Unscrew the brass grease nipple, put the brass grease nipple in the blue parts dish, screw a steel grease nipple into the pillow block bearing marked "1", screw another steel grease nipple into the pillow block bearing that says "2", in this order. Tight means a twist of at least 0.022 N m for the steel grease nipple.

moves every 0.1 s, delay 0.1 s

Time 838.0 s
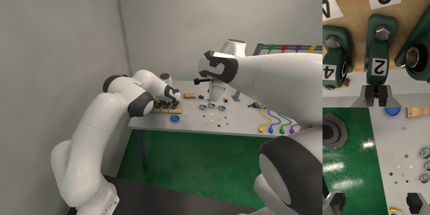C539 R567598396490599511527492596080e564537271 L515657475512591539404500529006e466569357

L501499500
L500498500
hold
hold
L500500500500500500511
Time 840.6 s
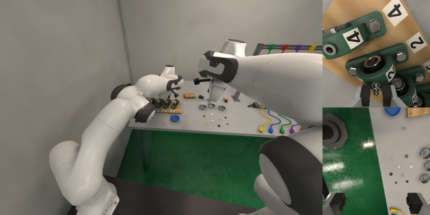C539 R567598396490599511527492596080e564537271 L515657475500600500427500432007e466587367

hold
L500500500500502500500
L500500500500508500497
L500500500500516500500
L500500500500526500505
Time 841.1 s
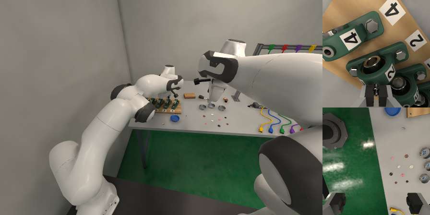C539 R567598396490599511527492596080e564537271 L515657475500600500421500438006e466587367

L500500500500535500500
L500500500499542500500
L499500500499547500500
L499501500500549499500
L499500500500549499500
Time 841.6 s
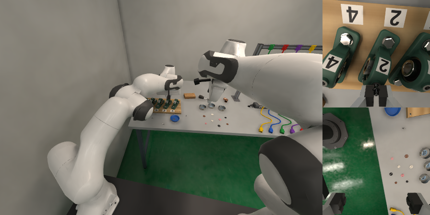C539 R567598396490599511527492596080e564537270 L515657475500600500401500511006e464587368

L499500500500549500500
L499500500500549500500
L498500500500549500500e498498500
L498500500500549500500
L498500500500549500500
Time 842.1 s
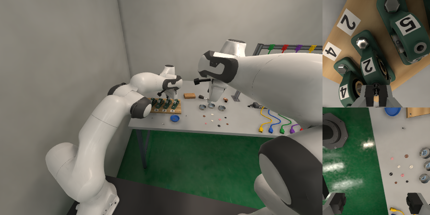C539 R567598396490599511527492596080e564537271 L515657475500600500452500588006e462586369

L498500500500549500500
L498500501500548500500
L498500501500548500500
L498500501500549500500
L498499501500549500500
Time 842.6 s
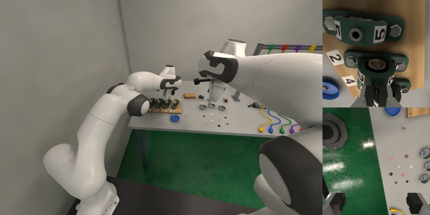C539 R567598396490599511527492596080e564537271 L515657475500600500544500590006e459586371

L498499501500549500500
L498499502500549500500
L499499502500549500500
L499499502500549499500
L499499502501549499500
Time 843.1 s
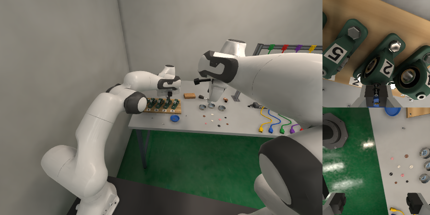C539 R567598396490599511527492596080e564537271 L515658475500600499599500515006e456586372

L499499502501549500500
L500499502500549500500
L500499502500547500500
L500499502500540499500
L500499502500531499500
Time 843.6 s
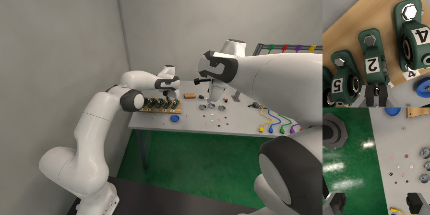C539 R567598396490599511527492596080e564537271 L515658475500600500576500435006e453586374

L501499502500517500500
hold
L501499501
L501499501501499499500
hold
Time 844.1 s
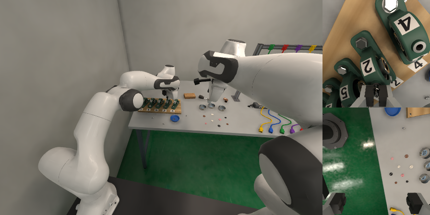C539 R567598396490599511527492596080e564537271 L515658475500600499554500416006e453587374

hold
L500500500500500500500
hold
hold
hold
L500500500500500500510
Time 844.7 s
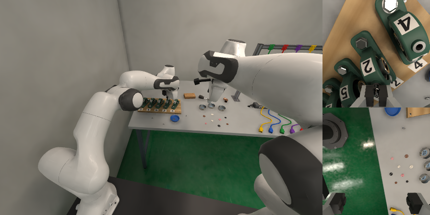C539 R567598396490599511527492596080e564537271 L515658475500600500554500416006e452586374

L500500500500500500508
hold
hold
L500500500500499500500
L500500501500492500500
L501499501500484500500
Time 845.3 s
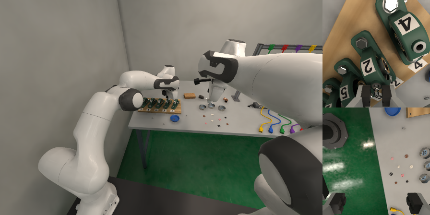C539 R567598396490599511527492596080e564537271 L515658475500600500556500417014e452586374

L501499501500474500500
L500500500500464500500
L500501500500456500500
L501500500500450500500
L500499500500447500500
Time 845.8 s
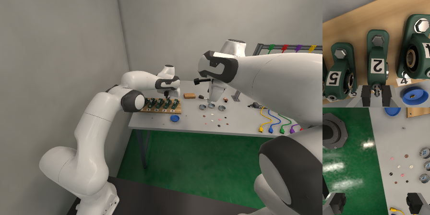C539 R567598396490599511527492596080e564537271 L515658475500600500595500468014e454587374

L500499500500447500500
L500500500500448501500
L500501499500448501500
L500501499501447500500
L500499500501447500500
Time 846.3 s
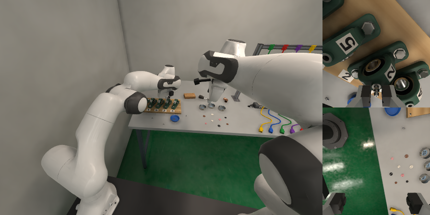C539 R567598396490599511527492596080e564537271 L515658475500600500576500565014e457586372

L501499500500447500500
L500501500500448500500
L499501500500448501500
L500500500500447500500
L501500500500447500500
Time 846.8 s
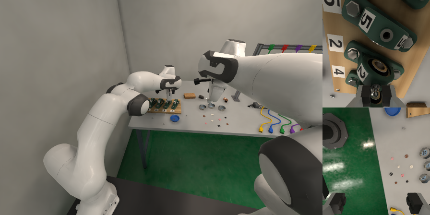C539 R567598396490599511527492596080e564537271 L515657475500600500484500599014e459585370

L500500500500448500500
L501500500500448500500
L500500500500447501500
L500500500500447501500
L500501500500448500500e508503496
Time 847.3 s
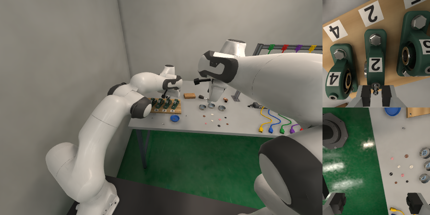C539 R567598396490599511527492596080e564537271 L515657475500600500407500536014e462586369

L500500500500448500500
L500500500500447500500
L500500500500447500500
L500500500500448500500
L501500500500455500500
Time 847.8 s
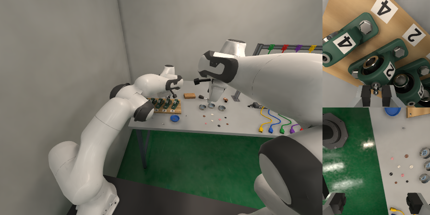C539 R567598396490599511527492596080e564537271 L515657475500600500421500439014e465587367

L499500500500465500500
L499500500500480500500
L501500499500493500500
L501500500
hold
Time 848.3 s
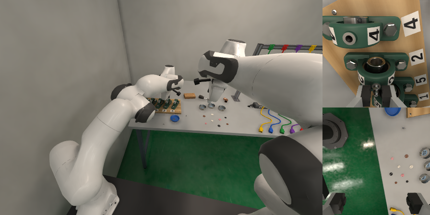C539 R567598396490599511527492596080e564537271 L515657475500600500456500410014e467587366

L499500500500501500492
hold
hold
hold
hold
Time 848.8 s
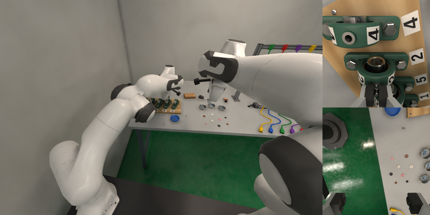C539 R567598396490599511527492596080e564537271 L515657475500600500455500411006e467587366

L500500500500507500497
L500500500500516500500
L500500500500527500505
L500500500500535500500
L500500500500543500500
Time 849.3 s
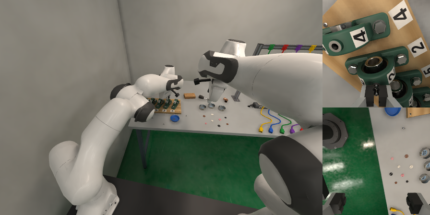C539 R567598396490599511527492596080e564537271 L515657475500600500429500429006e466587367

L500500500500549500500
L500500500500552500500
L500500500500553500500
L500500500500553500500
L500500500500553500500e498500501
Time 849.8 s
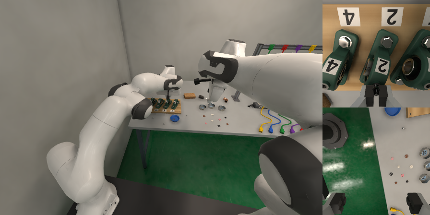C539 R567598396490599511527492596080e564537271 L515657475500600500402500519006e463586368

L500500500500553500500
L500500500500552500500
L499500500500552500500
L499500500500553500500
L499500500500553500500
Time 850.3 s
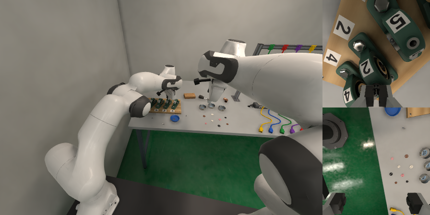C539 R567598396490599511527492596080e564537271 L515657475500600500466500594006e461586370

L499500500500552500500
L499500501499552500500
L499500501499553500500
L499500501500553499500
L499500501500552499500
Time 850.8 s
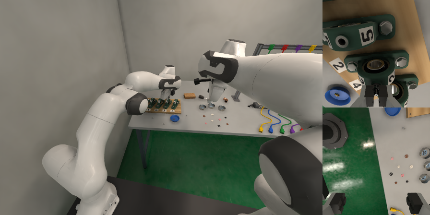C539 R567598396490599511527492596080e564537271 L515657475500600500563500578006e458586371

L499500501500552500500
L500500501500552500500
L500500501500553500500
L500500501500553500500
L500500501500552499500
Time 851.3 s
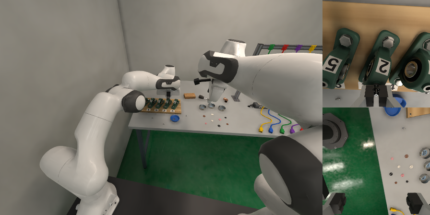C539 R567598396490599511527492596080e564537271 L515658475500600500599500486006e455586373

L500500501500552499500
L500500501500545500500
L500500501500535500500
L500500501500521500500
hold
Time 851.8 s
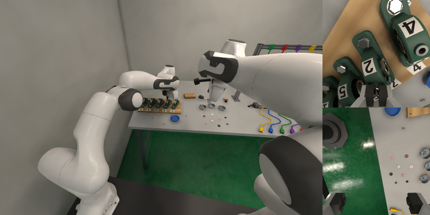C539 R567598396490599511527492596080e564537271 L515658475500600500556500417006e452587375

hold
hold
L500500501500499500510
L500500501500499500508
hold
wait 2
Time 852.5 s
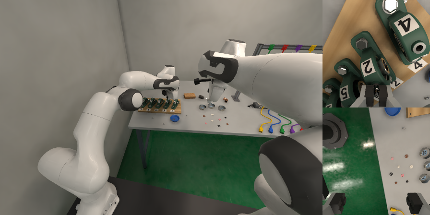C539 R567598396490599511527492596080e564537271 L515658475500600500554500416008e452587375

hold
L501501499500497500500
L500500500500489500500
L500500500500479500500
L500500500500468500500
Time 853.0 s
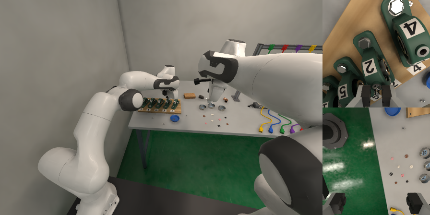C539 R567598396490599511527492596080e564537271 L515658475500600500564500423014e452587375

L501500499500460500500
L500500500501453500500e507496495
L500500500501449500500
L500500500500447500500
L499499501500447500500
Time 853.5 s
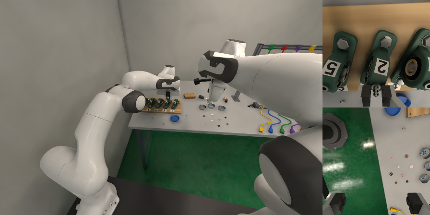C539 R567598396490599511527492596080e564537271 L515658475500600500600500498014e455586373

L500500500500447500500
L502500499500447500500
L500500500500447500500
L499501500500448501500
L500500500500448501500
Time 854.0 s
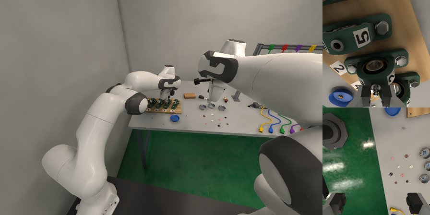C539 R567598396490599511527492596080e564537271 L515658475500600500552500585014e457586371

L501500500500448500500
L500501500500447500500
L500500500500447501500
L500500500500448501500
L500500500500448500500
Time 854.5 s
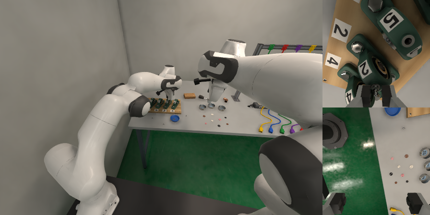C539 R567598396490599511527492596080e564537271 L515658475500600500454500589014e460586370

L499500500500447500500
L501500499500447500500
L500500500500447501500
L500500500500448501500
L500500500500448500500e508502496
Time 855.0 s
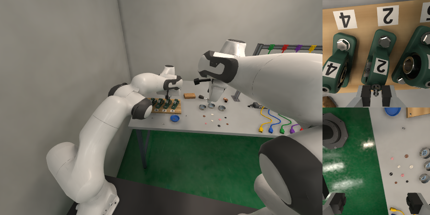C539 R567598396490599511527492596080e564537271 L515658475500600500400500506014e463586369

L500500500500447500500
L500500500500447501500
L499501500500451501500
L501501499500460500500
L500500500500472500500
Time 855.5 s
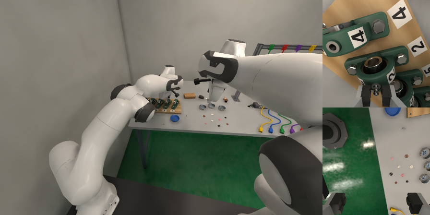C539 R567598396490599511527492596080e564537271 L515658475500600500439500421014e466588367

L500500500500487500500
L500500500
hold
hold
L500500500500500500492
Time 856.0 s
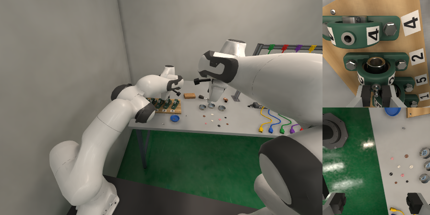C539 R567598396490599511527492596080e564537271 L515658475500600500455500411014e467588367

hold
hold
hold
hold
hold
L500500500500503500497
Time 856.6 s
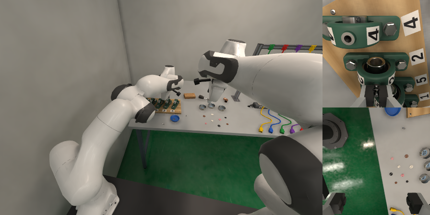C539 R567598396490599511527492596080e564537271 L515658475500600500455500411006e467588367

L500500500500511500500
L500500500500520500505
L500500500500529500500
L500500500500537500500
L500500500500544500500
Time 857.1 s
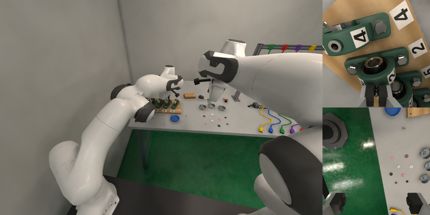C539 R567598396490599511527492596080e564537271 L515658475500600500431500428006e466587367

L500500500500548500500
L500499500500549500500
L500499500500549500500
L500499500500550500500
L500499500500550500500
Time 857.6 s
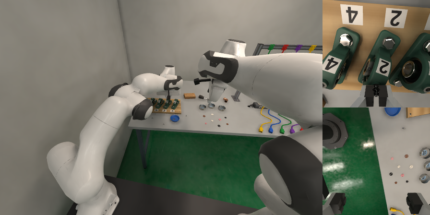C539 R567598396490599511527492596080e564537271 L515658475500600500401500511006e463586368

L499499500500549500500e498499501
L499499500500549500500
L499499500500549500500
L499499500500549500500
L499499500500550500500
